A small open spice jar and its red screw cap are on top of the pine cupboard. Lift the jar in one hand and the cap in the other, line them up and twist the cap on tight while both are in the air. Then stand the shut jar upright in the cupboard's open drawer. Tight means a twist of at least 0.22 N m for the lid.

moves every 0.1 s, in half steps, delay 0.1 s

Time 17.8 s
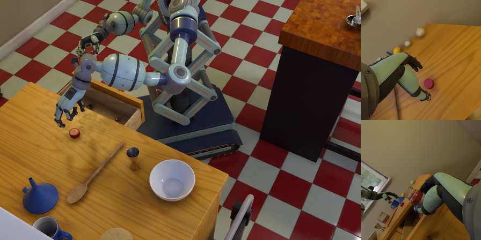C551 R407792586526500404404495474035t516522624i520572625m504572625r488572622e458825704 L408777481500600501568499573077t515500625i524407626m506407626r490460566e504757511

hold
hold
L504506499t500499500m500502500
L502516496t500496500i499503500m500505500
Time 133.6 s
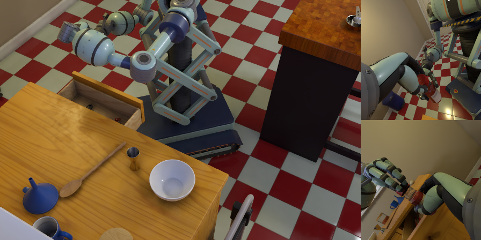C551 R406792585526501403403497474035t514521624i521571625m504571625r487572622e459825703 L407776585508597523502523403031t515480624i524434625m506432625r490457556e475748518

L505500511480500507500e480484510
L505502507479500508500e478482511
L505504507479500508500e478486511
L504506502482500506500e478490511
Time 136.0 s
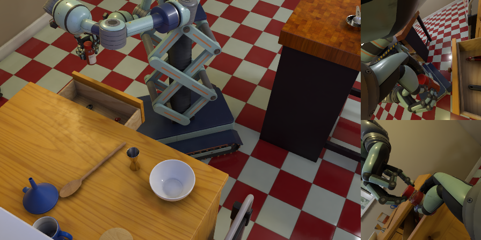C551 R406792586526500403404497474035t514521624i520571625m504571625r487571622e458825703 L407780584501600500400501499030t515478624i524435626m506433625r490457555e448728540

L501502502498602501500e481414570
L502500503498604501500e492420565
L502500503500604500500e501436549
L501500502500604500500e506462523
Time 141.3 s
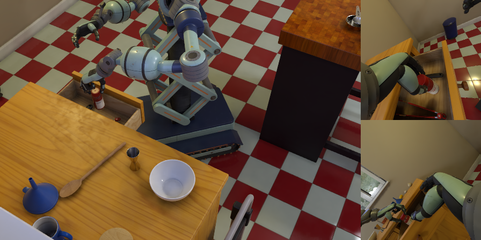C551 R400792607526501403404497474075t515502624i521592625m503592625r488592621e453821726 L417804537501600501600499493031t514479624i524435625m506432625r490457555e521740510

L503538500
R506498501 L503520500t504478495
L504508502
hold
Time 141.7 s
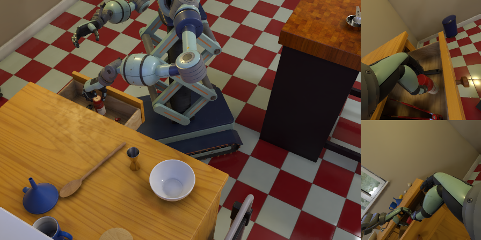C551 R401792607526501403404497474075t515502624i521592625m503592625r488592621e453821726 L417814537500600501600500493031t514479624i524435625m506432625r490457555e518741509

R503498500
hold
hold
L503502500
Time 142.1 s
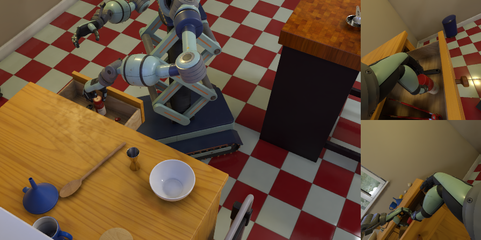C551 R401792607526501403404497474075t515502624i521592625m503592625r488592621e453821726 L417814537500600501600500493031t516479624i524435626m506432625r490457555e518741509

L503506500e473502497
L503508500e473504497
L503510500e472502498
L501508502
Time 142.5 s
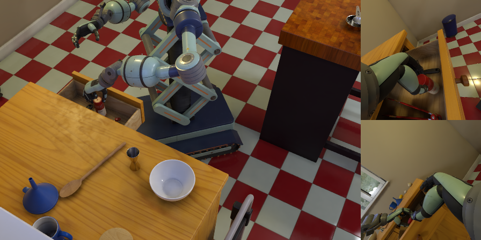C551 R401792607526501403404497474075t515502624i521592625m503592625r488592621e453821726 L417816537500600501600500493031t516479624i524435626m506432625r490457555e518742509

L502508503
L503508500
L503510500
R503498500 L503496500
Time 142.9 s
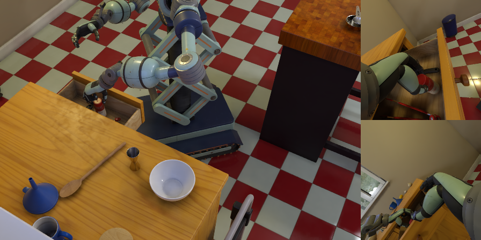C551 R401791607526501403404497474075t515502624i521592625m503592625r488592621e453821726 L417818537500600501600500492031t516479624i524435625m506433625r490457555e517742509

L504496499t500478495
hold
hold
hold
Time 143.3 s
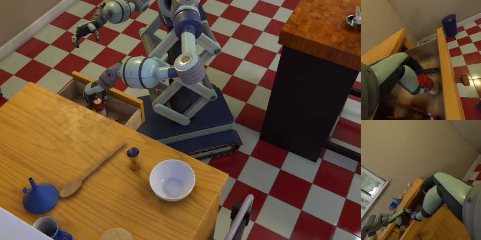C551 R400792607526501403404497474075t515502624i521592625m503592625r488592621e453821726 L417818537500600501600500492031t515479624i524435625m506432625r490457555e517742509

hold
Lt501481496i498508498m500510496
Lt501492499i499503500m500504499
Lt500501500i500499500m500499500
hold
Lm500499500
Lt500500499i500499500m500499500
Lt500502500i500498500m500498500
Lt500505500i500492500m500493500r500501502
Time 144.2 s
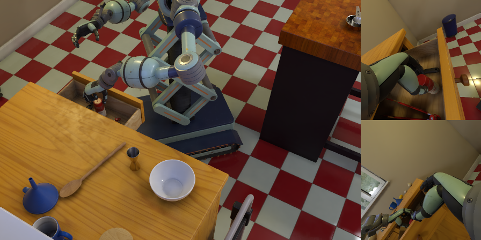C551 R400792607526501403404497474075t515502624i521592625m503592625r488592621e453821726 L417818537500600501600500492035t515482624i524433626m506430626r490457555e517742509

Lt500507500i499487499m500490499r500501505
Lt500507500i499487500m500490500r500501506
Li499492500m500494500r500501505
Lt500501500i500497500r500501505
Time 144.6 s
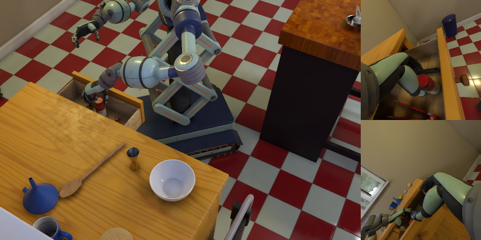C551 R400792607526501403404497474075t515502624i521592625m503592625r488592621e453821726 L417818537500600501600500493052t515488624i524421625m506421625r490458560e517742509

Lt500499500r500501504
L503490500t500498500r500501503
L504476502
L504452502r500500501
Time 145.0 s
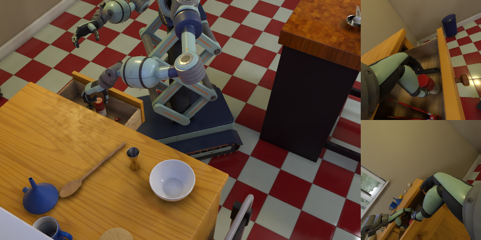C551 R400792607526501403404497474075t515502624i521592625m503592625r488592621e453821726 L417817537500600501600500492055t515489624i524419625m506419626r490460565e518742509

L504430502
L512412506502500496500
L521400512506500491500
L534402520510500483500
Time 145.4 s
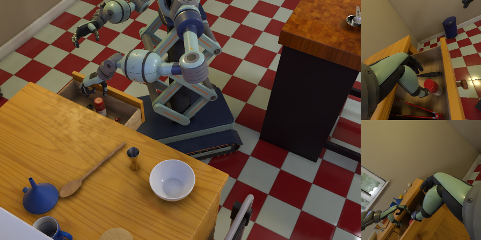C551 R400792607526501404404497474075t515502624i521592625m503592625r488592621e453821726 L418804538501600501600499493054t515488624i524419625m506419626r490460566e521741510

L549410527514500475500
L551424530517500473500
L544438527516500474500
L532456521512500482500
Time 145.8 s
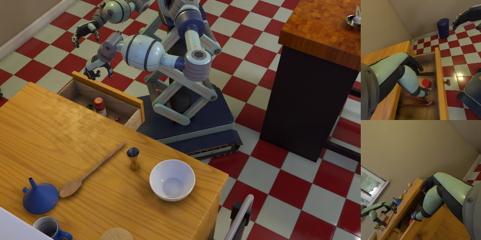C551 R400791607526501404404497474075t515502624i521592625m503592625r488592621e453821726 L427784543517598511598484492054t515488624i524418625m506419626r490460566e524739510

R503498500 L521472512506500488500
L513486505
hold
L503498500502500499500
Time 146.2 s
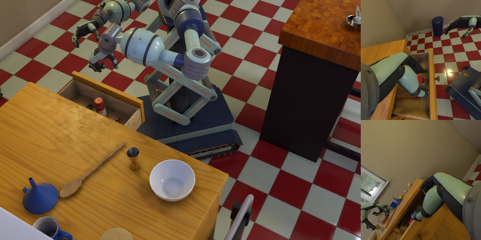C551 R400791607526501404404497474075t515502624i521592625m503592625r488592621e453821726 L432777546526595516596475491054t515488624i524418625m506419626r490460566e523738510

hold
hold
hold
hold
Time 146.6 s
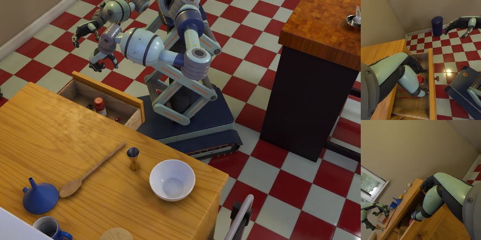C551 R400791607526501403404497474075t515502624i521592625m503592625r488592621e453821726 L432777546527595517596475491054t515488624i524418625m506419626r490460566e523738510

hold
hold
hold
hold
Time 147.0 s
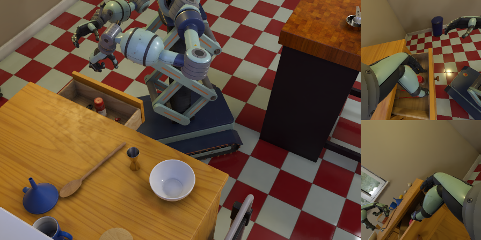C551 R400791607526501403404497474075t515502624i521592625m503592625r488592621e453821726 L432777546527595517596475491054t515488624i524418625m506419626r490460566e523738510

hold
hold
hold
hold
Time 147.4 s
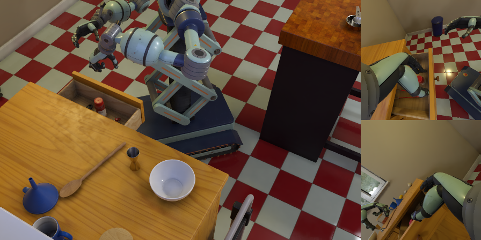C551 R400791607526501403404497474075t515502624i521592625m503592625r488592621e453821726 L432777546527595517596475491054t515488624i524418625m506419626r490460566e523738510

done
